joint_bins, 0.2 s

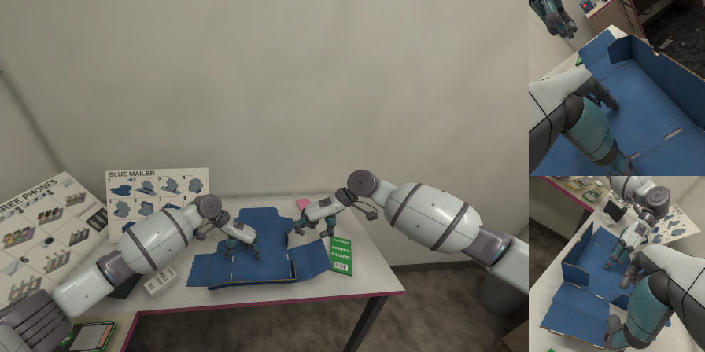R joints 76 51 -60 96 101 -65 -55, 689 -176 128, 4 9 -100, 6 99 9, 32, tips 24 22 137, 24 95 139, 8 54 93. L joints 67 34 -55 88 86 -71 -53, 686 68 22, -2 -3 -100, 1 100 -3, 73, tips 21 12 152, 28 -109 158, 8 -55 93. Torso joints 503. Base. Head -1 31. Camera 187 1 675, 86 -1 -52, -1 -100 0

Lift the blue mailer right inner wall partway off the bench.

128 127 128 127 128 128 128 69 128 128 128 128 128 128 128 128 128 131 122 128 122 127 127 128 171 128 129 127 127 124 127 128 128 128 128 128 128 128 128 128
